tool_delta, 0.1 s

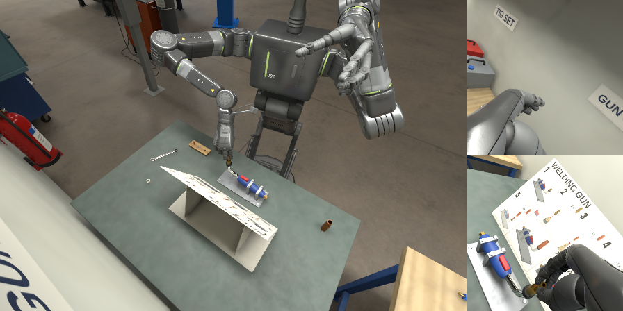R -11 700 552, 1 100 0, -10 0 -99, 0, tips 13 40 124, 24 55 126, 6 53 124, -10 42 56, -22 42 51. L 169 219 393, -83 31 -46, -47 4 88, 96, tips 15 12 123, 21 -106 124, 4 -106 125, -13 -107 122, -28 -104 102. Base. Camera 878, 1 79 62, 100 -1 0

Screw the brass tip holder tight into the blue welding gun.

R501501500500500560500t503512496i498494498m500497498r500500500l501499500 L500499500 B500500500
